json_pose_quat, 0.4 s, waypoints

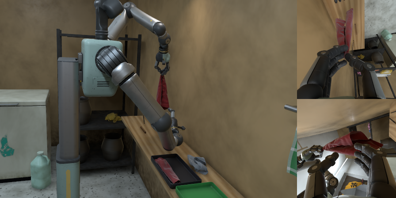R 502 127 234, 9 91 41, -19 42 -89, 40, tips 0 -30 145, 23 28 147, 0 28 147, -23 28 147. L 478 230 490, 14 40 -91, -94 34 0, 0, tips 0 4 142, 23 -5 145, 0 -11 147, -23 -5 145. Base. Camera -110 -1334 691, 30 93 -23, 95 -29 6
{"right": {"position": [0.502, 0.127, 0.234], "rotation": [0.837, -0.537, 0.088, 0.058], "gripper": 0.040, "thumb": [0.000, -0.030, 0.145], "index": [0.023, 0.028, 0.147], "middle": [0.000, 0.028, 0.147], "ring": [-0.023, 0.028, 0.147]}, "left": {"position": [0.478, 0.230, 0.490], "rotation": [0.176, -0.562, 0.799, 0.125], "gripper": 0.000, "thumb": [0.000, 0.004, 0.142], "index": [0.023, -0.005, 0.145], "middle": [0.000, -0.011, 0.147], "ring": [-0.023, -0.005, 0.145]}, "base": [0.000, 0.000, 0.000]}

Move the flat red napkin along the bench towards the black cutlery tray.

{"right": {"position": [0.508, 0.151, 0.241], "rotation": [0.872, -0.482, 0.040, -0.076], "gripper": 0.034, "thumb": [0.000, -0.027, 0.145], "index": [0.023, 0.026, 0.147], "middle": [0.000, 0.025, 0.147], "ring": [-0.023, 0.025, 0.147]}, "left": {"position": [0.478, 0.231, 0.490], "thumb": [0.000, 0.001, 0.140], "middle": [0.000, -0.005, 0.145], "ring": [-0.023, -0.004, 0.145]}}
